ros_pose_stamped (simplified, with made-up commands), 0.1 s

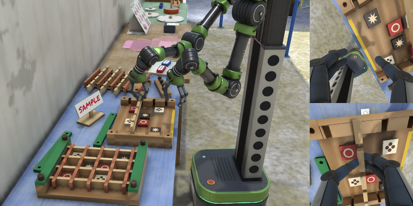R 600 231 107, -10 5 -99, -98 15 10, 6, tips 0 -12 144, 12 11 146, -12 11 146. L 440 391 170, 3 2 -100, 76 -64 1, 59, tips 0 39 146, 12 -38 147, -12 -38 147. Base. Camera 593 1813 914, -4 -88 -47, -100 4 1
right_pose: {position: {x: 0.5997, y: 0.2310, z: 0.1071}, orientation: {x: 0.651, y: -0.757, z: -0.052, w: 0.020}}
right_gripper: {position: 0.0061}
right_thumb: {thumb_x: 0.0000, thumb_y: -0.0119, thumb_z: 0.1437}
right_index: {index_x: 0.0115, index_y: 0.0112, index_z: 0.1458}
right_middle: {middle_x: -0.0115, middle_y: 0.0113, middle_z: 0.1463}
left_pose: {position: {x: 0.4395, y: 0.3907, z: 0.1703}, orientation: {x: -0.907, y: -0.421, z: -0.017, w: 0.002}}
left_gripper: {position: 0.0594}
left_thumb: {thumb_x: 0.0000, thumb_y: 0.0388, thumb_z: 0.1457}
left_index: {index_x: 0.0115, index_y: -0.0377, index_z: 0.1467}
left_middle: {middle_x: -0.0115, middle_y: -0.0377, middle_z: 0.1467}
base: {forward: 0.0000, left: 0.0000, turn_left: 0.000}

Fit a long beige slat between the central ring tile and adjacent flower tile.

right_pose: {position: {x: 0.5999, y: 0.2320, z: 0.1039}, orientation: {x: 0.654, y: -0.755, z: -0.048, w: 0.023}}
right_gripper: {position: 0.0000}
right_thumb: {thumb_x: 0.0000, thumb_y: 0.0142, thumb_z: 0.1295}
right_index: {index_x: 0.0115, index_y: -0.0125, index_z: 0.1336}
right_middle: {middle_x: -0.0115, middle_y: -0.0154, middle_z: 0.1306}
left_pose: {position: {x: 0.4394, y: 0.3908, z: 0.1703}, orientation: {x: -0.907, y: -0.421, z: -0.017, w: 0.002}}
left_gripper: {position: 0.0597}
left_thumb: {thumb_x: 0.0000, thumb_y: 0.0387, thumb_z: 0.1458}
left_index: {index_x: 0.0115, index_y: -0.0385, index_z: 0.1467}
left_middle: {middle_x: -0.0115, middle_y: -0.0386, middle_z: 0.1467}
base: {forward: 0.0001, left: 0.0002, turn_left: 0.000}
